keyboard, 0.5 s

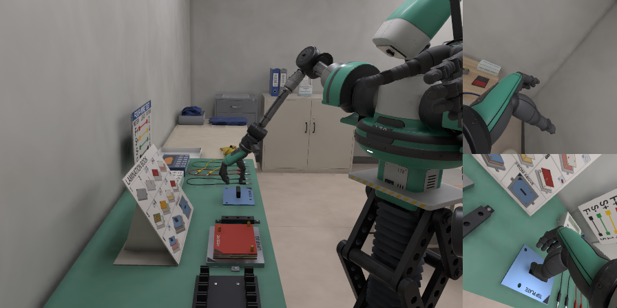R 19 516 1492, 9 98 17, -99 10 -3, 36, tips 15 21 124, 21 73 125, 4 73 126, -12 73 121, -28 76 109. L 206 38 484, -93 29 -24, -22 8 97, 96, tips 15 12 123, 21 -106 124, 4 -106 125, -13 -107 122, -28 -104 102. Base. Camera 623, 0 26 96, 100 -2 0

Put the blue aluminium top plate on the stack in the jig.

R> d16 f17 w77 i4 j8 x1
